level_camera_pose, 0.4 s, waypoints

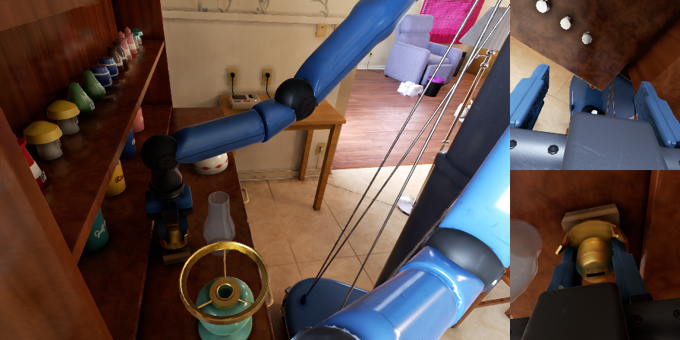R -165 515 467, 0 100 0, -96 0 -28, 37. L 74 483 88, 0 100 0, -58 0 81, 94. Base. Camera 586, 3 57 82, 100 -6 0
R459629367500600500404500472037 L518621272500600500442500581094 B500500500

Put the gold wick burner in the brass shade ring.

R461609362499600500405499469026
